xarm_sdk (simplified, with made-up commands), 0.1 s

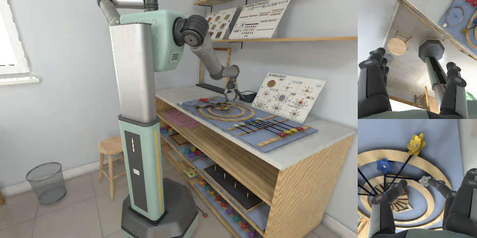R 694 -244 867, -2 2 -100, 65 -76 -3, 45, tips 0 -32 145, 23 101 131, 0 31 146, -23 102 129. L 411 330 1265, 0 0 -100, 0 -100 0, 126, tips 0 76 145, 23 -74 147, 0 -74 147, -23 -74 147. Base. Camera -782 -694 1308, 77 50 -38, 54 -84 -2
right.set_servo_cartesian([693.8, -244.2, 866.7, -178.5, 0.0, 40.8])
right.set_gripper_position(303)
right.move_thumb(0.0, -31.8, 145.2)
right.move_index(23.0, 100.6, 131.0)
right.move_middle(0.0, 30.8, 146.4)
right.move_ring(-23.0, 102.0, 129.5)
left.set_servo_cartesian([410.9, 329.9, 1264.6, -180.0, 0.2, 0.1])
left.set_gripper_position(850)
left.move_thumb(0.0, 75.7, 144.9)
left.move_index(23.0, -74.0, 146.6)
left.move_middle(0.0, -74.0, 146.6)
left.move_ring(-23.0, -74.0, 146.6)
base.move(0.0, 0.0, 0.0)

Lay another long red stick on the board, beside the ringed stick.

right.set_servo_cartesian([664.7, -200.0, 874.0, -183.0, -0.2, 49.8])
right.set_gripper_position(172)
right.move_thumb(0.0, -20.1, 145.2)
right.move_index(23.0, 102.4, 129.4)
right.move_middle(0.0, 19.7, 146.3)
right.move_ring(-23.0, 101.6, 129.6)
left.set_servo_cartesian([410.1, 330.6, 1264.7, -179.9, 0.2, 0.0])
